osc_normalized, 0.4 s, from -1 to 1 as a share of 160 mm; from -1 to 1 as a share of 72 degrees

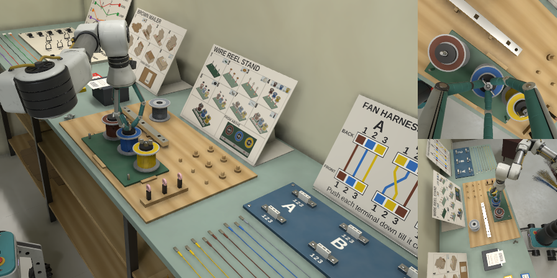R 558 -164 112, 8 2 -100, 34 -94 1, 13, tips 0 -12 199, 14 5 200, -10 8 198. Base. Camera 295 -1312 747, 37 78 -50, 91 -40 5

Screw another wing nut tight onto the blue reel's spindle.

[0.023, 0.002, 0.020, 0.005, 0.062, 0.006, 0.76, 0.000, -0.042, 0.006, 0.048, 0.021, 0.009, -0.046, 0.021, 0.013, 0.000, 0.000, 0.000]
